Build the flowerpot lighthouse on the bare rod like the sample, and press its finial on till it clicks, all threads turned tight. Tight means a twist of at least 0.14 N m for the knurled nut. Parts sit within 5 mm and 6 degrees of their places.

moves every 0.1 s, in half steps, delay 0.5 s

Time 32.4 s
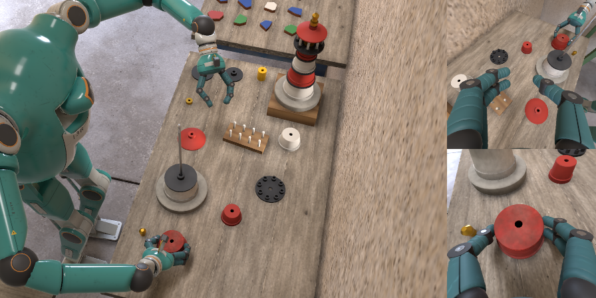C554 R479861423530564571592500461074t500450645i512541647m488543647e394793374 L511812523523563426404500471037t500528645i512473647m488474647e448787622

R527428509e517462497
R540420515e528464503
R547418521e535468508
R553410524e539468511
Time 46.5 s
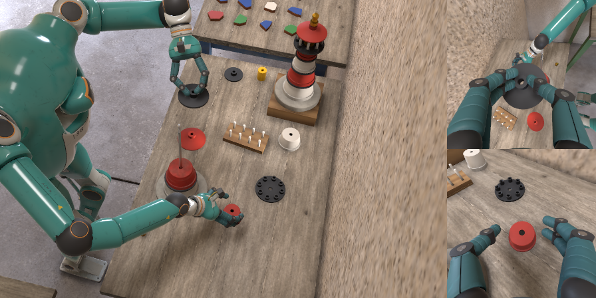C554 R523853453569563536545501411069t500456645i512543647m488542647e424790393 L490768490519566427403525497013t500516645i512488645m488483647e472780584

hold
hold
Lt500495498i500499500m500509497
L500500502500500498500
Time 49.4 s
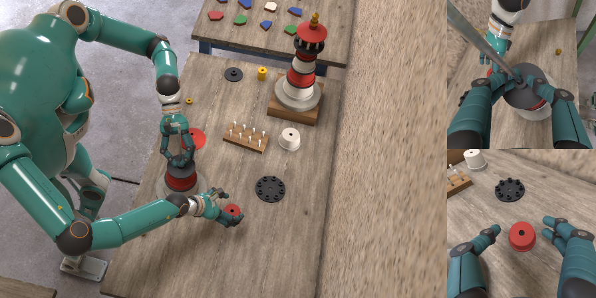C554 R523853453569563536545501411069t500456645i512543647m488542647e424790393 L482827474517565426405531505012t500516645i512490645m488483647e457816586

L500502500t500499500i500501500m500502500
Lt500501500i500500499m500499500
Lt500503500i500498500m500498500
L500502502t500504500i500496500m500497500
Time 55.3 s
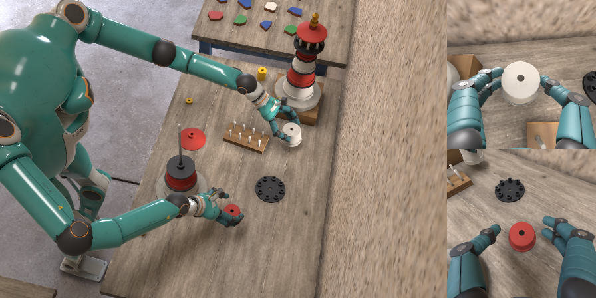C554 R523853453569563536545501411069t500456645i512543647m488542647e424790393 L574851528570564468459500409060t500538645i512463647m488459647e463809574

L447418468500522500500
L445420468500524502500e503484519
L445420468500524502500
L441422465500522500500
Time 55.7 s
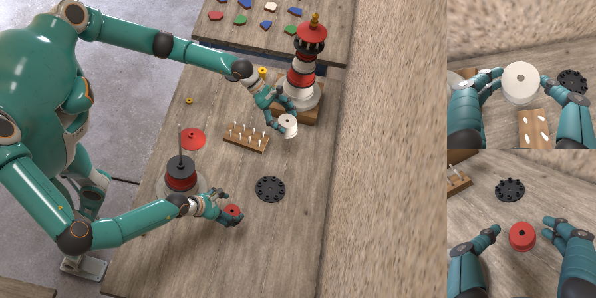C554 R523853453569563536545501411069t500456645i512543647m488542647e424790393 L566833523566564460447500415060t500538645i512463647m488459647e463807583

L441422465500522500500
L439426465500522500500
L439428465500522500500
L438430462500522502500
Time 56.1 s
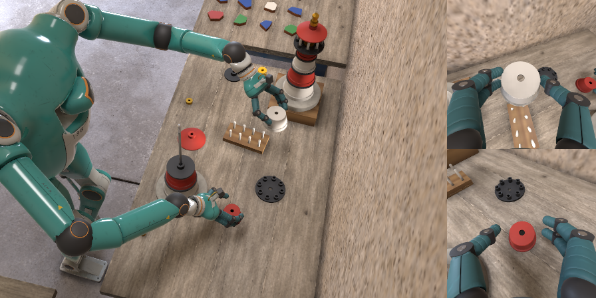C554 R523854453569563536545501411069t500456645i512543647m488542647e424791393 L553815516557564449434500425060t500538645i512463647m488459647e463804588

L436432462500522502500e512478488
L434432462500522500500
L432434459500524500500
L430438459500524500500
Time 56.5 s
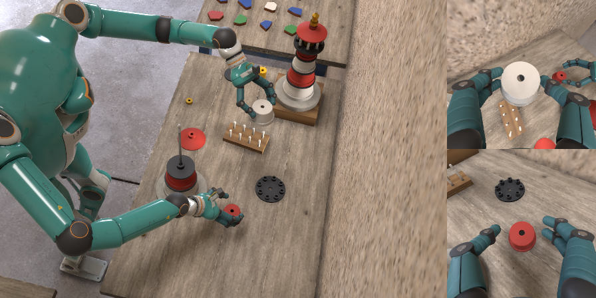C554 R523853453569563536545501411069t500456645i512543647m488542647e424790393 L540799508549564441423501437060t500538645i512463647m488459647e465798590

L428442458500522500500
L427444456500522502500
L425448456500522502500
L423452453500522500500
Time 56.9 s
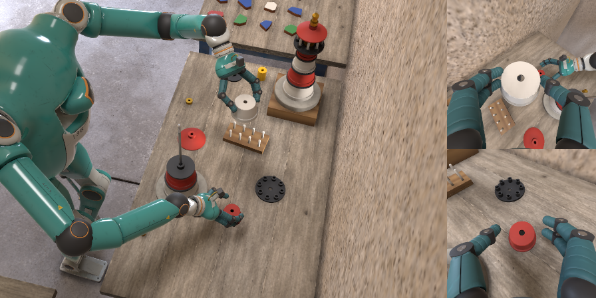C554 R523853453569563536545501411069t500456645i512543647m488542647e424790393 L525784499538564433413501451060t500538645i512463647m488459647e468792587

L421456453498522500500e511482461
L419464453498522500500e510486457
L421478453500522500500
L427494456500520500500
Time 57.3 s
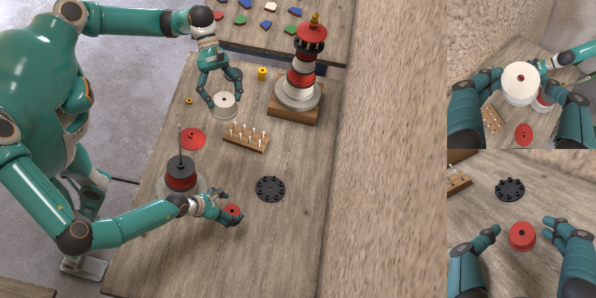C554 R523853453569563536545501411069t500456645i512543647m488542647e424790393 L509772490527564428406500466060t500538645i512463647m488459647e472786582

L447512468500514502500
L469526480
L485522491500502500500
hold
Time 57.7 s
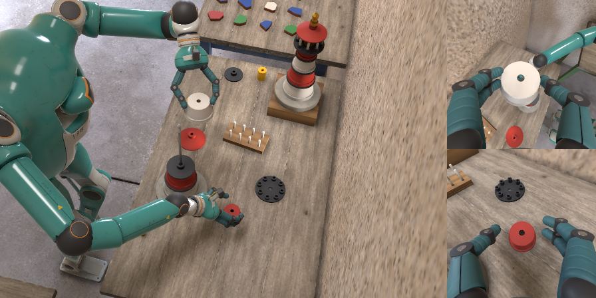C554 R523853453569563536545501411069t500456645i512543647m488542647e424790393 L491764479515564424402501481060t500538645i512463647m488459647e474782574

hold
hold
L500504500502500502500
L498510500504500503500
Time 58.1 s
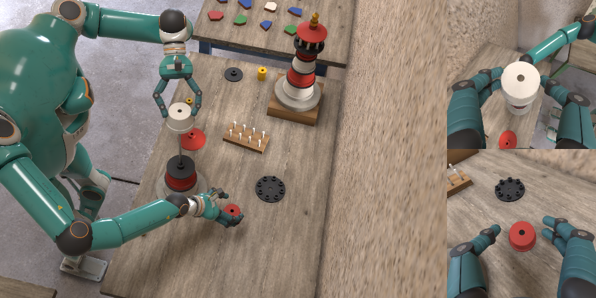C554 R523854453569563536545501411069t500456645i512543647m488542647e424791393 L483768474510564424401500487060t500538645i512463647m488459647e474785571

L498518500504500501500
L500528500
L500538500
L500548500
L502566500e483552513
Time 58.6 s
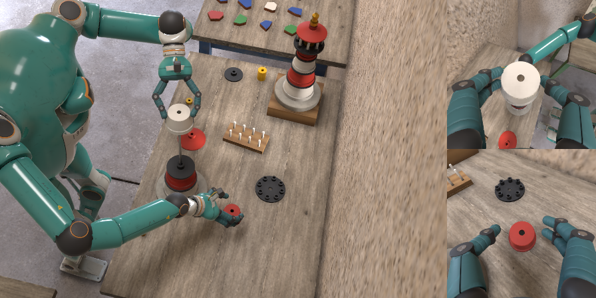C554 R523853453569563536545501411069t500456645i512543647m488542647e424790393 L483769474509565424401500488060t500538645i512463647m488459647e474785571

L500584500e477564516
L500592500
L500592500
L500592502
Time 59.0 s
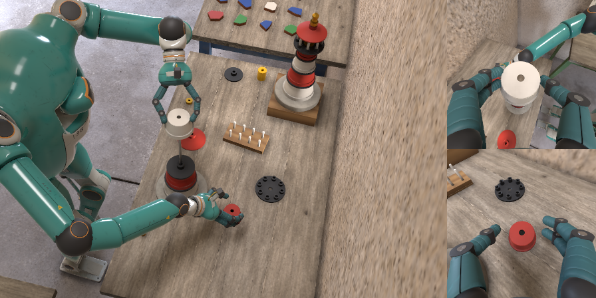C554 R523853453569563536545501411069t500456645i512543647m488542647e424790393 L483776474509566425401500488060t500538645i512463647m488459647e472790573

L500592500
L500592500
L500586500e465550514
L500562500e472536507
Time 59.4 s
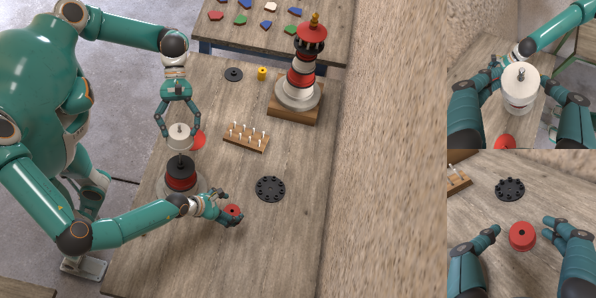C554 R523853453569563536545501411069t500456645i512543647m488542647e424790393 L483794474509565425401500488060t500538645i512463647m488459647e466803577

L498538500e483520505
L500516500e493508503
L500508502
hold
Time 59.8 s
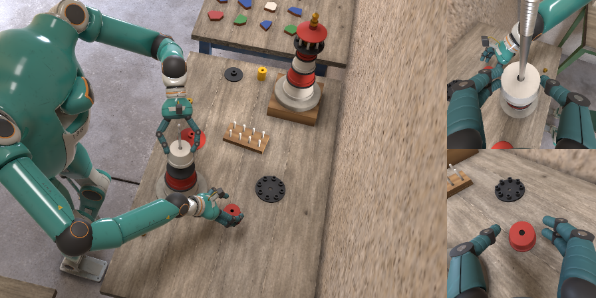C554 R523853453569563536545501411069t500456645i512543647m488542647e424790393 L483816474509565425401500488060t500538645i512463647m488459647e459814581

hold
L500500500
hold
Lt500490498i500507499m500511499
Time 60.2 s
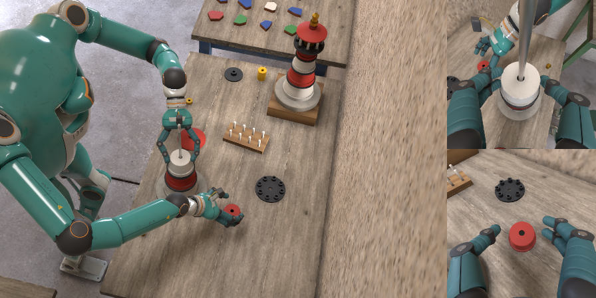C554 R523854453569563536545501411069t500456645i512543647m488542647e425791393 L483821474509565425401500488060t500538645i512463647m488459647e457817582

L500502500t500496500i500502500m500504500
Lt500501500i500499500m500499500
Lt500502500i500498500m500498500
Lt500503500i500497500m500497500
L499494508t500504500i500496500m500496500
L499484516t500505500i500495500m500496500
L497472528t500503500m500499500
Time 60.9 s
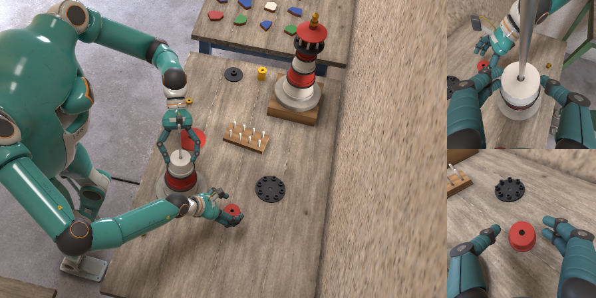C554 R523853453569563536545501411069t500456645i512543647m488542647e424790393 L483822474509565425401500488062t500539645i512462647m488459647e457817582

L495464540i500498500m500501500
L493456552
L497452560
L515464572500496498500
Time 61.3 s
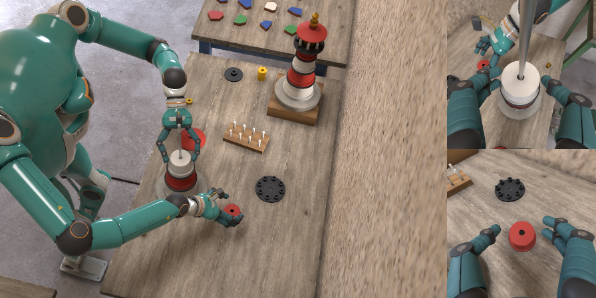C554 R523853453569563536545501411069t500456645i512543647m488542647e424791393 L483820476509565425401500487070t500543645i512458647m488455647e457817584

L531482575500494498500e482488554
L524494547502494498500
L510498514502498500500
L502498498500500500500
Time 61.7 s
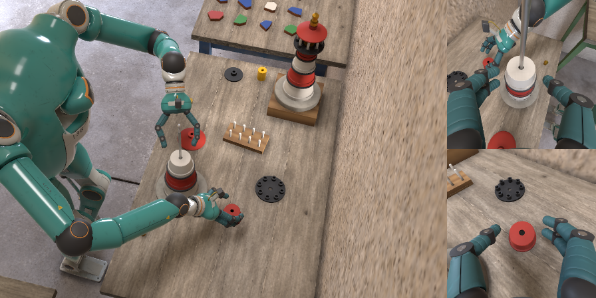C554 R523853453569563536545501411069t500456645i512543647m488542647e424790393 L482811487510565425401500487072t500545645i512456647m488456647e457812592

hold
L501502504t500496500i500504500m500504500
L508510524500498498500t500488500i500512500m500512500
L516520546500494498500t500488500m500512500
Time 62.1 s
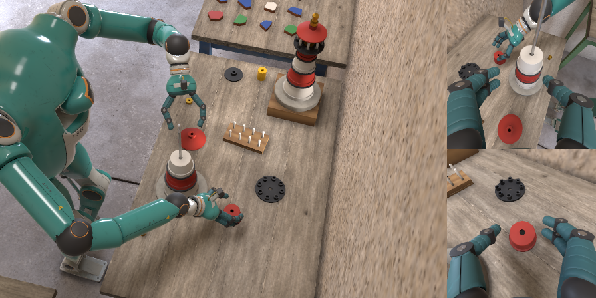C554 R523853453569563536545501411069t500456645i512543647m488542647e424791393 L486809497513566426401501484072t500545645i512456647m488456647e455810599

L524528569501490496500t500488500i500512500m500512500
L529532585501486496500t500498500i500502500m500502500
L532534593503484494500t500491498i500507499m500507499
L533536596503484494500t500498500i500501500m500502500e437504558
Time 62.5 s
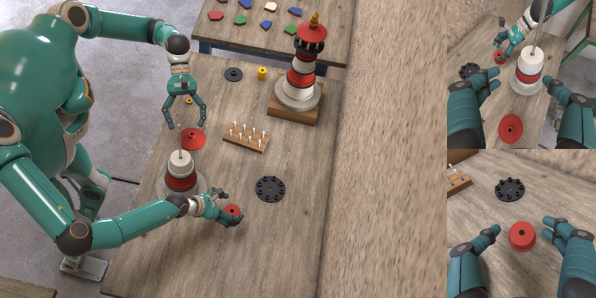C554 R523853453569563536545501411069t500456645i512543647m488542647e424791393 L487809499514566426401502483065t500541645i512460647m488459647e453810601

L533534596503484494500t500491498i500507498m500507498e438504552
L535534598503482494500t500499501i500502500m500503500e440500548
L535534598503482494500t500494499i500505499m500505499e443498543
L533532596503484494500t500502501i500500501m500500501e447496535
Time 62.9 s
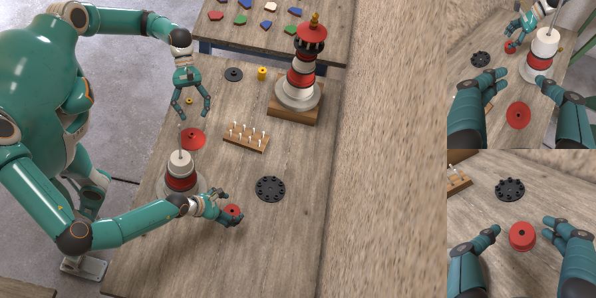C554 R523853453569563536545501411069t500456645i512543647m488542647e424791393 L493816517523566428404505474045t500531645i512469647m488469647e443811614

L533532596503484494500e450498530
L535534596503482494500
L535534596505482495500
L535532596505484495500
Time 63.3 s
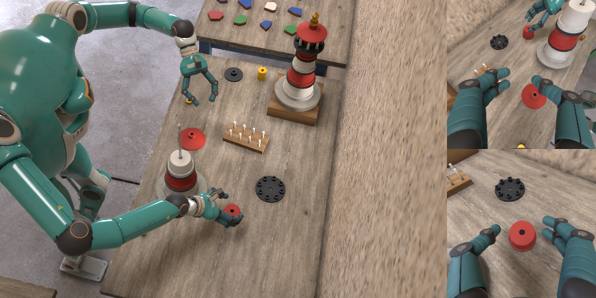C554 R523854453569563536545501411069t500456645i512543647m488542647e424791393 L501824538534566433408509462034t500525645i512474646m488474646e429811625

L533534596505484495500
L533536596505482495500
L534538594505482495500e478510500
L534540594505482495500
